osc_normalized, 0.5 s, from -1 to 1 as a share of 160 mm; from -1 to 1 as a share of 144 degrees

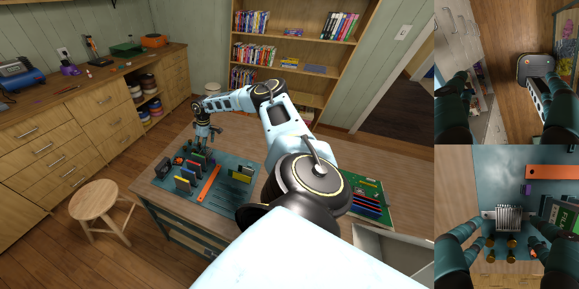R 482 -512 93, -1 -1 -100, -21 98 0, 68, tips 19 -42 131, 19 42 131, -19 43 131, -19 -42 131. L 299 357 231, 0 0 -100, 0 -100 0, 112, tips 19 66 131, 19 -66 131, -19 -66 131, -19 66 131. Base. Head -55 44. Camera 100 -68 660, 41 -59 -70, -82 -57 0

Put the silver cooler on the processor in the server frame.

[-0.019, 0.018, -0.151, 0.004, -0.006, 0.000, -0.22, 0.000, 0.000, 0.000, 0.000, 0.000, 0.000, 0.000, 0.000, 0.000, 0.000, 0.000, 0.000, 0.002, 0.000, -0.001, 0.000, 0.000, 0.000, -1.00, 0.000, 0.000, 0.000, 0.000, 0.000, 0.000, 0.000, 0.000, 0.000, 0.000, 0.000, 0.000, 0.002, 0.000, 0.000, 0.000, 0.000]
